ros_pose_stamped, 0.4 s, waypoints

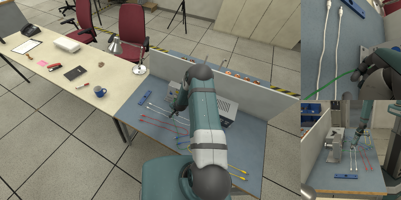R 567 -32 81, -7 -31 -95, 91 36 -19, 13, tips 17 27 106, 17 67 108, 6 44 74. Base. Camera 13 172 1010, 59 -1 -81, -1 -100 0
pose: {position: {x: 0.5668, y: -0.0317, z: 0.0809}, orientation: {x: 0.544, y: 0.824, z: -0.150, w: 0.054}}
gripper: {position: 0.0130}
thumb: {thumb_x: 0.0169, thumb_y: 0.0274, thumb_z: 0.1064}
index: {index_x: 0.0172, index_y: 0.0671, index_z: 0.1080}
middle: {middle_x: 0.0065, middle_y: 0.0436, middle_z: 0.0740}
base: {forward: 0.0000, left: 0.0000, turn_left: 0.000}

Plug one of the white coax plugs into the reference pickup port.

pose: {position: {x: 0.5981, y: 0.0579, z: 0.0609}, orientation: {x: 0.699, y: 0.715, z: 0.013, w: -0.012}}
gripper: {position: 0.0132}
thumb: {thumb_x: 0.0169, thumb_y: 0.0273, thumb_z: 0.1064}
index: {index_x: 0.0173, index_y: 0.0677, index_z: 0.1074}
middle: {middle_x: 0.0065, middle_y: 0.0436, middle_z: 0.0742}
base: {forward: -0.0001, left: 0.0000, turn_left: 0.000}
